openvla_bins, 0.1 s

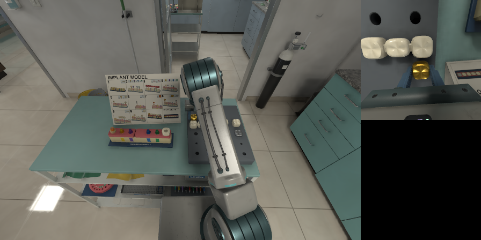R 80 -17 923, -1 67 74, -100 3 -4, 40. Base. Camera 737, 0 -66 -75

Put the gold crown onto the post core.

128 121 120 128 128 128 71 128 128 128
